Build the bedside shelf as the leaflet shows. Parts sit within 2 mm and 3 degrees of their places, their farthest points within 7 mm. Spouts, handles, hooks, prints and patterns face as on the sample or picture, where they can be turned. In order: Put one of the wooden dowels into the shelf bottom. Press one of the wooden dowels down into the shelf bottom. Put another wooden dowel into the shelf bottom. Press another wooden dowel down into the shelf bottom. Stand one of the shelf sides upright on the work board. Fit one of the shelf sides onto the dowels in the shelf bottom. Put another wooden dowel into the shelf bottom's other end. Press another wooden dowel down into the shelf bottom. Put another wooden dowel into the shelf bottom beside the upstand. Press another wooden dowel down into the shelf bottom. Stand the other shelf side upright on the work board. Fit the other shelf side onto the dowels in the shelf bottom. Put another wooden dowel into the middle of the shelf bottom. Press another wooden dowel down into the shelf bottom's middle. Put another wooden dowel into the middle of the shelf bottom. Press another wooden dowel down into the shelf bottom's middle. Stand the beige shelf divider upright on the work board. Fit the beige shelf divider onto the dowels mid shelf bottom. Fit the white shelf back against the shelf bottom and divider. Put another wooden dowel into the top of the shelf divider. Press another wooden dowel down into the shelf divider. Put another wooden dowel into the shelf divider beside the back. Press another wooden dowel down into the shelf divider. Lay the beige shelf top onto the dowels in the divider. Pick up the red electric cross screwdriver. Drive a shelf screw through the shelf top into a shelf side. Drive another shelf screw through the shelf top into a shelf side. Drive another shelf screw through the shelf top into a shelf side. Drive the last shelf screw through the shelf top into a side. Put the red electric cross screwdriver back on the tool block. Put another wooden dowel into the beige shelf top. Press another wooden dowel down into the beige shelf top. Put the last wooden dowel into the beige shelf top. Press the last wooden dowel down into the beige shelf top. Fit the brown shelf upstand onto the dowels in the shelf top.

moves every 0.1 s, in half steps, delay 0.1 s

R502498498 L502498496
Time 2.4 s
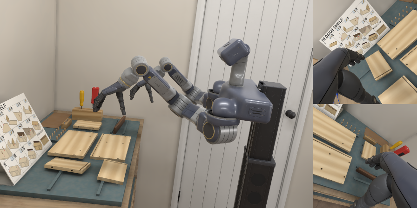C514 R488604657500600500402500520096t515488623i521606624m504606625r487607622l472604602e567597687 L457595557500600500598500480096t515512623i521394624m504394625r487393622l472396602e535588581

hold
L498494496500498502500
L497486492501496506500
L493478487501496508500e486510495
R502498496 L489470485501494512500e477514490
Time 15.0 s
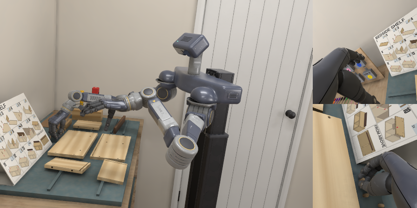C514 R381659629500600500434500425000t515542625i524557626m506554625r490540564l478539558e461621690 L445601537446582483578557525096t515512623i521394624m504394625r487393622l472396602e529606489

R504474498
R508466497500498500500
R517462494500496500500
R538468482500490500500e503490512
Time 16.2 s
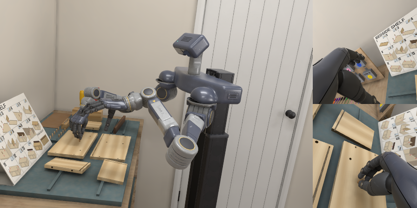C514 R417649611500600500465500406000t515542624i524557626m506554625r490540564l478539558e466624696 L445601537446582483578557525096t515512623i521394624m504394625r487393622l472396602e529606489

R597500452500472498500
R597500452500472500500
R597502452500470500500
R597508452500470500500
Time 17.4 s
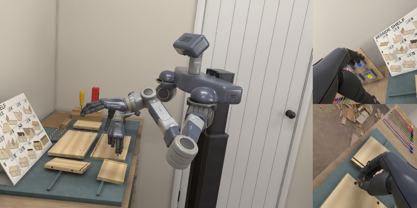C514 R467653586500600500514500401000t515542624i524557626m506554625r490540564l478539558e463630683 L445601536446582483578557525096t515512623i521394624m504394625r487393622l472396602e529606489

hold
hold
hold
R500504502496500496500
R500508504493500493500
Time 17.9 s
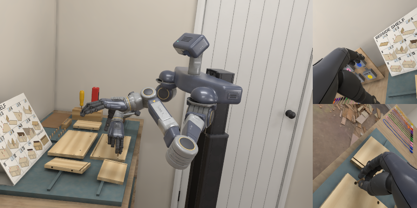C514 R467653586500600500514500401000t515542624i524557626m506554625r490540564l478539558e463630683 L445601536446582483578557525096t515512623i521394624m504394625r487393622l472396602e529606489

R499514506493500493500
R502516504494500495500
R502514502
R502510502
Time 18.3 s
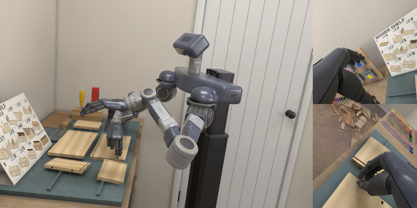C514 R467656587505600495514495401000t515542624i524557626m506554625r490540564l478539558e467634686 L445601537446582483578557525096t515512623i521394624m504394625r487393622l472396602e529606489

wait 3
Rt500501500
Rt499500500i500500501
Rt500498500i500502500m500502500
Rt500497500i500503500m500503500
Rt500496500i500504499m500505500
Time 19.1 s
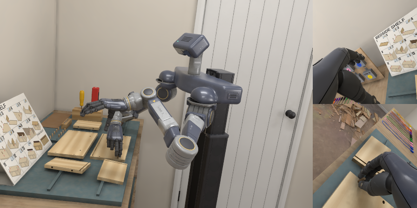C514 R466657587505600495514495401001t515541625i524558626m506554625r490540564l478539558e468635686 L445601536446582483578557525096t515512623i521394624m504394625r487393622l472396602e529606489

Rt500491500i500508500m500509501r500500501
Rt500491500i500505500m500510501l500500501
Rm500506500
Rt500496500r500500501
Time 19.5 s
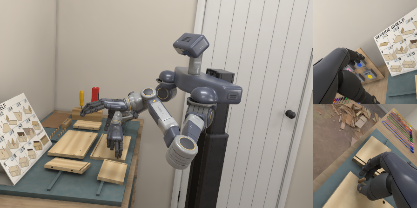C514 R467657587505600495514495401017t515532625i524565626m506564626r490540565l478539558e468635686 L445601536446582483578557525096t515512623i521394624m504394625r487393622l472396602e529606489

Rl501500501
Ri500499499
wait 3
R500498500
R500496500
R502490502
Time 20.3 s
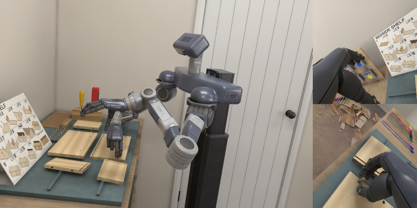C514 R466657587505600495514495401020t515530625i524564625m506565625r490540566l479539559e468635686 L445601536446582483578557525096t515512623i521394624m504394625r487393622l472396602e529606489

R502482502
R500476504502500502500
R497476510506500505500
R495484514505500507500
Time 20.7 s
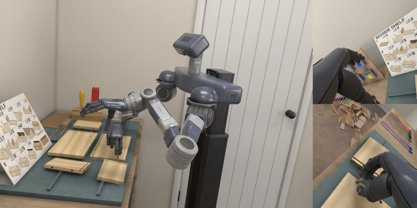C514 R466654587504600496514495401020t515530625i524564625m506565625r490540566l479539559e467633686 L445601536446582483578557525096t515512623i521394624m504394625r487393622l472396602e529606489

R493492513505500507500
R495498510
hold
R502500502502500500500
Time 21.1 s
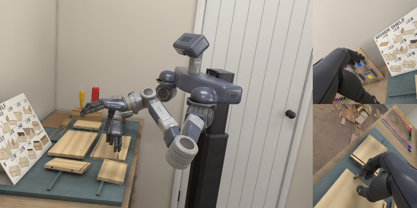C514 R464652590500600499514499401020t515530625i524564625m506565625r490540566l479539559e465631686 L445601536446582483578557525096t515512623i521394624m504394625r487393622l472396602e529606489

hold
hold
R500506500
R500516500
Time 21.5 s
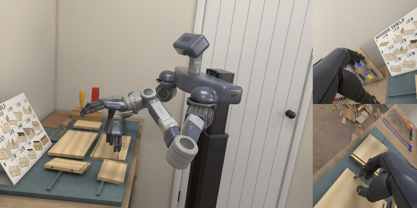C514 R464652590500600500514500401020t515530625i524564625m506565625r490540566l479539559e465630686 L445601536446582483578557525096t515512623i521394624m504394625r487393622l472396602e529606489

R502524500
R502528502i500501501
R500528504
hold
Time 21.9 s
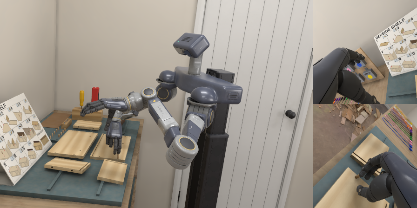C514 R464655589500600499514499401019t515530625i524562624m506565625r490540566l479539559e466632686 L445601536445582483578557525096t515512623i521394624m504394625r487393622l472396602e529606489

R499520506i500504502
Ri500505502
R499522506
Ri501506503
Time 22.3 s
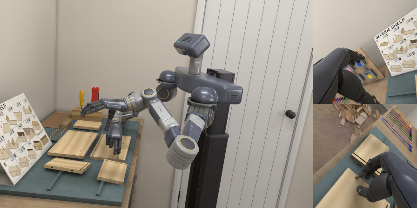C514 R465655589501600498514498401018t515529625i523561624m506565625r490540566l479539559e467633686 L445601536446582483578557525096t515512623i521394624m504394625r487393622l472396602e529606489

Ri501507503
Ri501508503
Ri501509503
Ri502510503
hold
Ri502511503
Ri502511503
R500504502502500500500i502512503
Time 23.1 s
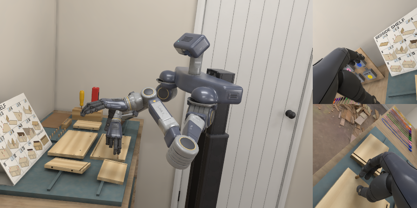C514 R464655589501600498514498401018t515529625i523561624m506565625r490540566l479539559e467633687 L445601537445582483578557525096t515512623i521394624m504394625r487393622l472396602e529606489

R500512504504500500500
R502512502504500502500i501511502
R502490504504500502500i499499500
R493464507502502502500i499495499
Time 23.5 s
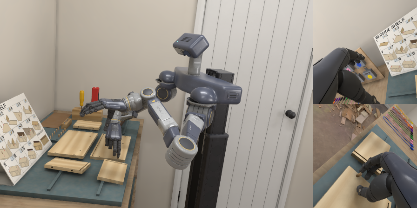C514 R464656590501600500514500401025t515529625i525574627m506565625r490540566l479539559e467634687 L444601536446582483578557525096t515512623i521394624m504394625r487393622l472396602e529606489

R479452512500508500500i499492498
R458452520500516500500i499493498
R435456530500522500500
R418468538502526500500e494472523
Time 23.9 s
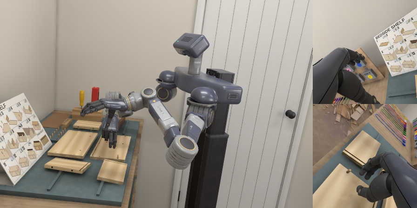C514 R457647593500600500505500400021t515529625i524566625m506565625r490540566l479539559e464629687 L445601536445582483578557525096t515512623i521394624m504394625r487393622l472396602e529606489

R407482543502530500500e499478526
R405492545500534500500e504486521
R403498545500534500500e504490517
R401498544502534500500e501488512
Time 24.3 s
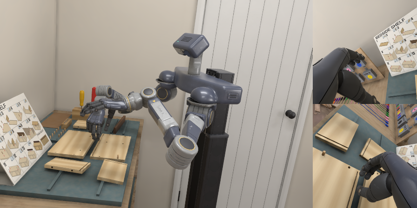C514 R436643602501600501482501402020t515529625i524565625m506565625r490540566l479539559e464624692 L445601537446582483578557525096t515512623i521394624m504394625r487393622l472396602e529606489

R401500544502534502500e497486508
R403500545502534502500
R403498545500534502500
R403498545500532500500
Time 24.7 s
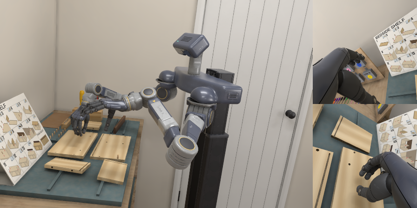C514 R414643611501600501457502410020t515529625i524565625m506565625r490540566l479539559e463621694 L445601537446582483578557525096t515512623i521394624m504394625r487393622l472396602e529606489

R403500545502532500500
R403502543502534502500e481474488
R403504543502534502500e480474484
R409512541502532502500e480480480
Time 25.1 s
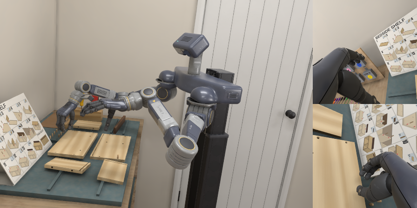C514 R392644621502600502436502423020t515529625i524565625m506565625r490540566l479539559e460617692 L445601537446582483578557525096t515512623i521394624m504394625r487393622l472396602e529606489

R416526538500528502500e482488476
R431536531500524502500
R451542523502518502500
R473538513502512500500
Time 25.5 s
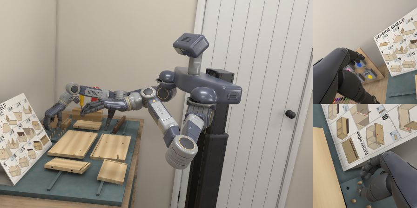C514 R375650629502600502422503437020t515529625i524565625m506565625r490540566l479539559e457614687 L445601537446582483578557525096t515512623i521394624m504394625r487393622l472396602e529606489

R487524505
R498512502500502502500
R502504500
hold
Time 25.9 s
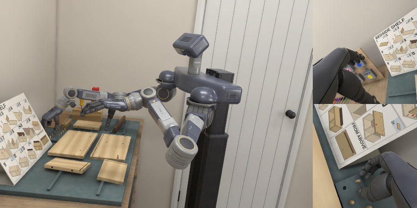C514 R372655630502600502420503440020t515529625i524565625m506565625r490540566l479539559e456616685 L445601537446582483578557525096t515512623i521394624m504394625r487393622l472396602e529606489

hold
R504508498498500502500t500504500i500496500m500496500
R504518496498500504500t500505500
R504520498498500504500t500505500i500495500m500496500
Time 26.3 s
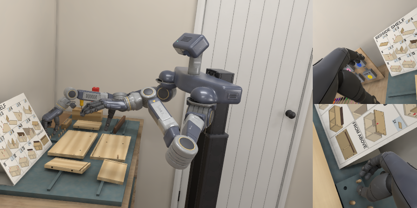C514 R372656629501600501420502440017t515531625i524563625m506563625r490540566l479539559e457617685 L445601537446582483578557525096t515512623i521394624m504394625r487393622l472396602e529606489

R504514500t500505500i500495500m500496500
R504506500t500505500i500495500m500496500
Rt500505500i500495500m500496500
Rt500505500i500495500m500495500
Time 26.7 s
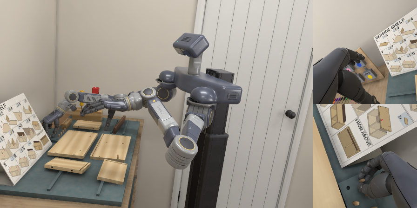C514 R372659629500600500420500440005t515537625i524557625m506558625r490540566l479539559e458619686 L445601537446582483578557525096t515512623i521394624m504394625r487393622l472396602e529606489

Rt500505500i500495500m500495500
Rt500501500i500495500m500495500
Rt500504498i500499499m500500499l500500499
Rt500503498r500501499
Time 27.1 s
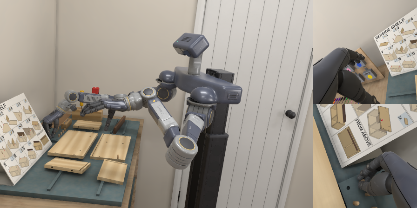C514 R372659629500600500420500440000t515539625i524552626m506554626r490540566l479539559e458619686 L445601537446582483578557525096t515512623i521394624m504394625r487393622l472396602e529606489

Rr500501498l500500498
hold
hold
R502496500
R502492500
